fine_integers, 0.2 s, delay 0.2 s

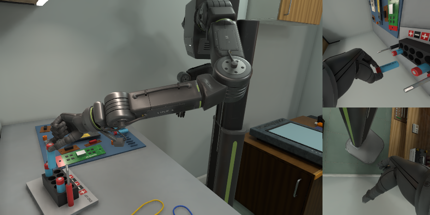R 86 -248 865, -5 -60 -80, 10 79 -60, 81, tips 13 -10 103, 18 89 104, 3 90 105, -11 90 102, -24 88 86. L 540 512 1014, 73 45 -51, -52 85 0, 6, tips 13 -27 104, 13 -52 105, 6 -38 53, -8 -36 47, -19 -35 43. Base. Camera 298 1018 1285, -6 -95 -31, -100 5 3
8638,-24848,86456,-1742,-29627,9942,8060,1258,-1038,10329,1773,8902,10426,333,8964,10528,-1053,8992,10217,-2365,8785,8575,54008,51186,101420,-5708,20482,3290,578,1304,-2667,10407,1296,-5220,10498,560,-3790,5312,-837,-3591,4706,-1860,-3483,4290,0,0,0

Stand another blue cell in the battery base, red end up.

8650,-24883,86435,-1746,-29633,9944,8060,1252,-1034,10329,1776,8898,10428,330,8961,10529,-1056,8989,10218,-2367,8783,8577,54037,51001,97214,-5646,20394,3336,0,1354,-3817,10034,1482,-4042,10117,556,-3792,5304,-843,-3605,4688,-1817,-3506,4352,14,-5,-5
